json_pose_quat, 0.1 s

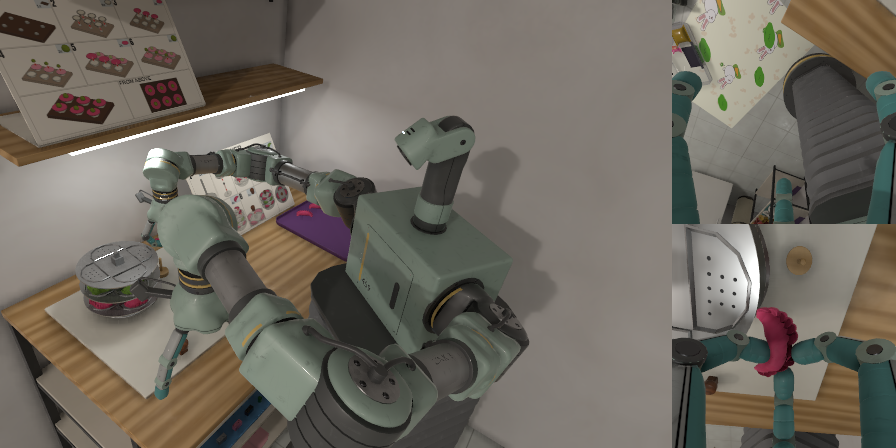R 444 -503 988, 2 -3 -100, -99 -15 -1, 19, tips 0 -19 132, 14 8 132, -15 8 133. L 450 49 1175, 0 0 -100, 0 -100 0, 142, tips 0 82 147, 71 -41 147, -71 -41 147. Base. Camera 522 495 1721, -43 -72 -55, -89 43 13
{"right": {"position": [0.444, -0.503, 0.988], "rotation": [0.006, 0.758, -0.652, 0.017], "gripper": 0.019, "thumb": [0.000, -0.019, 0.132], "index": [0.014, 0.008, 0.132], "middle": [-0.015, 0.008, 0.133]}, "left": {"position": [0.450, 0.049, 1.175], "rotation": [0.001, -1.000, 0.000, 0.001], "gripper": 0.142, "thumb": [0.000, 0.082, 0.147], "index": [0.071, -0.041, 0.147], "middle": [-0.071, -0.041, 0.147]}, "base": [0.000, 0.000, 0.000]}

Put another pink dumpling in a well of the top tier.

{"right": {"position": [0.497, -0.505, 0.984], "rotation": [0.001, 0.745, -0.667, 0.004], "gripper": 0.018, "thumb": [0.000, -0.019, 0.131], "index": [0.013, 0.007, 0.131], "middle": [-0.014, 0.008, 0.133]}}
